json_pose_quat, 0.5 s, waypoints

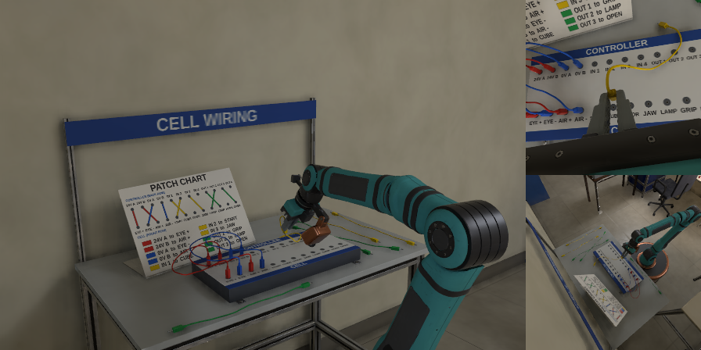R 483 -55 161, 61 4 -79, 7 -100 0, 11. Camera -681 878 694, 79 -57 -24, -59 -81 -2
{"arm": {"position": [0.483, -0.055, 0.161], "rotation": [0.013, -0.945, -0.030, -0.326], "gripper": 0.011}}

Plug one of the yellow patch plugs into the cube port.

{"arm": {"position": [0.472, -0.038, 0.097], "rotation": [0.010, -0.940, -0.026, -0.340], "gripper": 0.000}}
